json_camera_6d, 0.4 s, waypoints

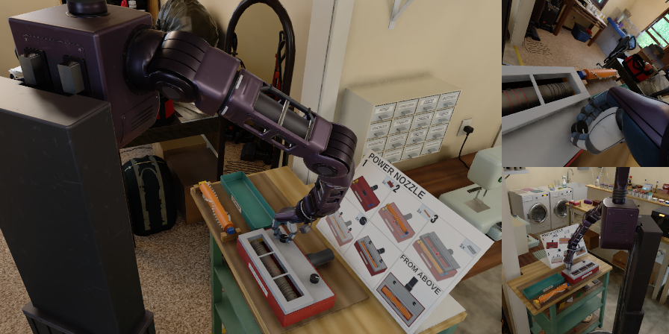R 93 199 1113, -4 82 57, -80 -37 47, 18, tips 14 23 104, 20 52 105, 5 54 105, -9 35 48, -18 34 44. Base. Camera 854, 4 -83 -56
{"arm": {"position": [0.093, 0.199, 1.113], "rotation": [-0.593, 0.435, -0.678, -0.804, -0.365, 0.469], "gripper": 0.018, "thumb": [0.014, 0.023, 0.104], "index": [0.020, 0.052, 0.105], "middle": [0.005, 0.054, 0.105], "ring": [-0.009, 0.035, 0.048], "little": [-0.018, 0.034, 0.044]}, "base": [0.000, 0.000, 0.000]}

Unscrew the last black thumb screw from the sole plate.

{"arm": {"position": [0.095, 0.197, 1.114], "rotation": [0.306, 0.545, -0.781, -0.951, 0.140, -0.275], "gripper": 0.002, "thumb": [0.014, 0.047, 0.096], "index": [0.018, 0.040, 0.101], "middle": [0.005, 0.043, 0.100], "ring": [-0.009, 0.036, 0.047], "little": [-0.018, 0.035, 0.043]}, "base": [0.000, 0.000, 0.000]}
